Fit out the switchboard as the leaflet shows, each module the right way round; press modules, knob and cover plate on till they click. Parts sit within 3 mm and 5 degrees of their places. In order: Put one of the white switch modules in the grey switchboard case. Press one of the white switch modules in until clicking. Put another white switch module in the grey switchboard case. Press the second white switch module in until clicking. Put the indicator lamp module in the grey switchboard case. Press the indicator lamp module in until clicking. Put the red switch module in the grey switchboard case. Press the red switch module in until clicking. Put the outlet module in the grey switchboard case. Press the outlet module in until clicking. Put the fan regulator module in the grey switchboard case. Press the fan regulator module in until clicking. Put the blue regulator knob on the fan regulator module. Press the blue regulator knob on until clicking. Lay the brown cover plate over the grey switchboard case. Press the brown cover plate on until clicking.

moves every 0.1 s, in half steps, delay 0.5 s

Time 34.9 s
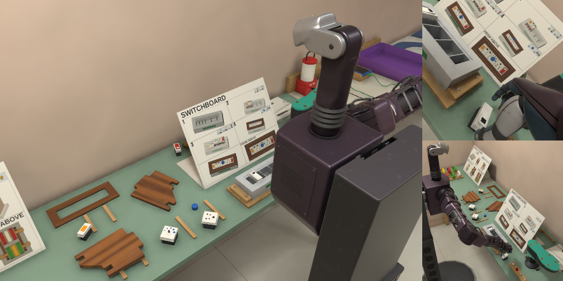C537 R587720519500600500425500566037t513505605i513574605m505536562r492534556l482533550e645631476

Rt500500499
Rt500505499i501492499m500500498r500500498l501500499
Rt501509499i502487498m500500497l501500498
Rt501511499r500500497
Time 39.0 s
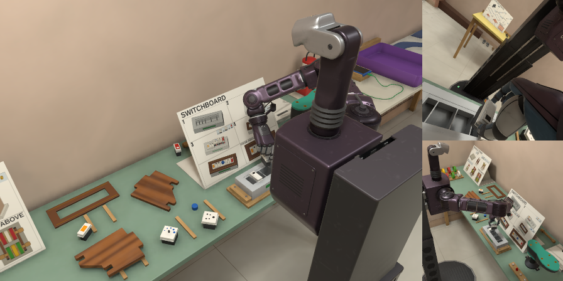C537 R540701491500600499542499409026t513512604i512564605m505537553r491535547l482535543e589628506

hold
Re492488501
R500504498500498500500
R500508498502498500500e492490501
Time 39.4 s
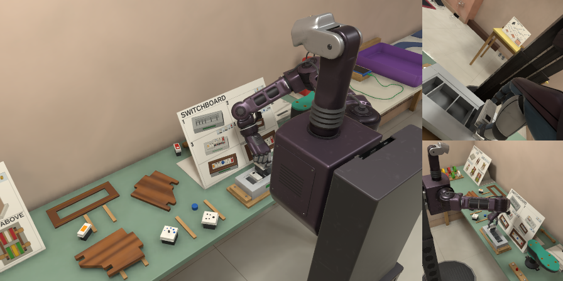C537 R537706488500600499561499421026t513512604i512564605m505537553r491535547l482535543e576629506

R502516498e490496500
R500522498e490504498
R500524498e492510499
R498520498
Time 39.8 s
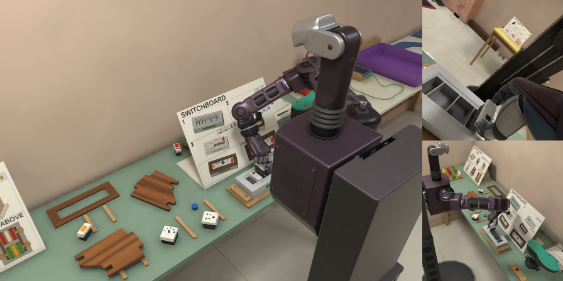C537 R537707488500600500561499421026t513512604i512564605m505537553r491535547l482535543e575629506

R500512498
hold
hold
Rt500512498i502486497r500501500
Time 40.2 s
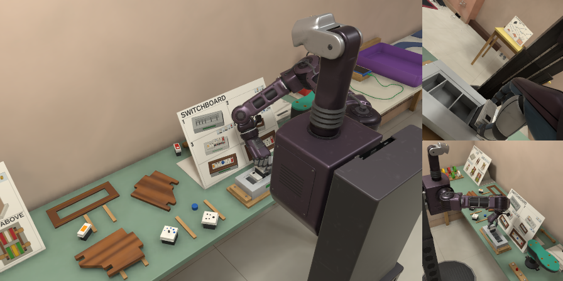C537 R537710488500600500561500421026t513512604i512564605m505537553r491535547l482535543e573628506

R498500498
R498508498
R498516498500498500500t500510499i501490498
R498518498t500503500i500497500
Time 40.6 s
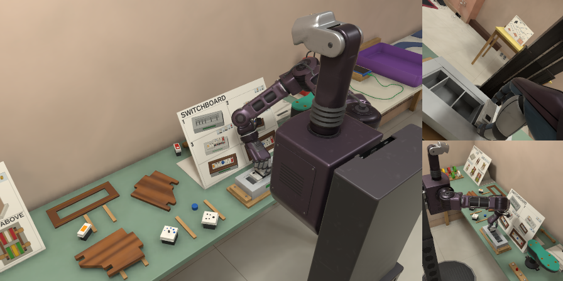C537 R537713488500600500561500421026t513512604i512565605m505537553r491535547l482535543e572630506

R500516498t500499500i500501500
Rt500497500i500503500
R500502498t500495500i500505500
R500490498t500494500i500508500m500499504r500498502l500499503
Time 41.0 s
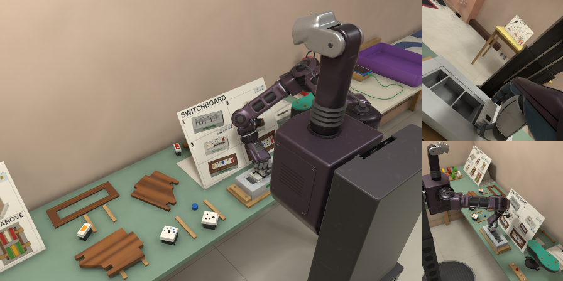C537 R537714488500600500561500421027t512512604i513564605m505537553r491536547l482535543e572630506

R501478496i500507500m500500505r500499503
R506474487t500499500i500503500m500500505r500498505l501498505
R514482476m500500505l500500503
R519494471t500502500i500499500m500499504r500500502l500500502e514488502
